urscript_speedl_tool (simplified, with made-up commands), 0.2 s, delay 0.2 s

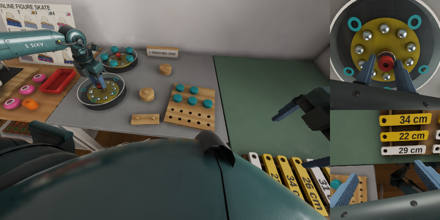R 309 283 118, -1 100 1, 7 1 -100, 106. L -310 405 439, 0 100 0, 93 0 -38, 36. Base. Head 17 54. Camera 466, 0 81 58, 100 0 0

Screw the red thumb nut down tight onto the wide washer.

right: speedl(in_tool([0.000, 0.000, 0.000, 0.00, 0.00, 0.00]), a=5)
right: rq_move(8)
left: speedl(in_tool([0.000, 0.000, 0.000, 0.01, 0.01, -1.95]), a=5)
left: rq_move(172)
set_base([0.000, 0.000, 0.00])
set_head([0.00, 0.00])
